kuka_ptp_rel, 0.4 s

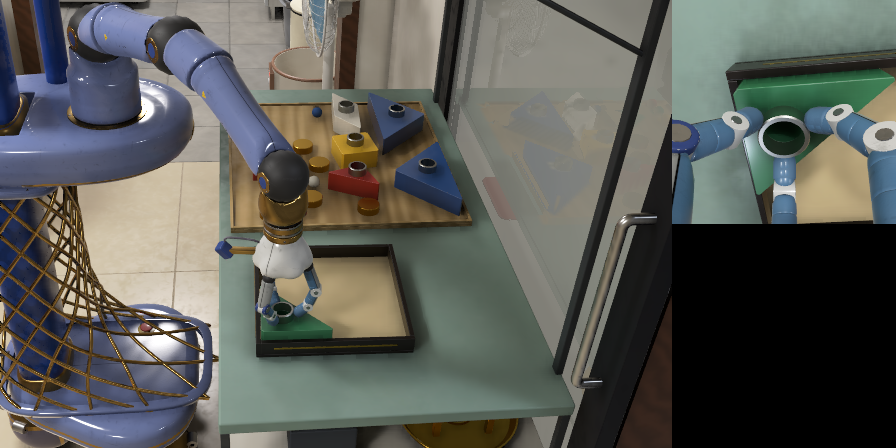R joints 59 68 -2 43 2 69 -114, 385 -552 907, 0 0 -100, 59 81 0, 35, tips 0 -26 146, 22 13 146, -22 13 147. Torso joints 585. Base. Camera 315 -1566 1796, 12 81 -58, 99 -11 5

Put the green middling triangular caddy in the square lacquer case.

PTP_REL {A1 -1.01, A2 -4.66, A3 0.03, A4 5.67, A5 -0.11, A6 -1.02, A7 0.86}
GRIP(47.2)
SET_thumb({thumb_x 0.0, thumb_y -4.7, thumb_z 0.1})
SET_index({index_x 6.6, index_y 3.7, index_z 0.4})
SET_middle({middle_x -6.5, middle_y 3.8, middle_z 0.4})
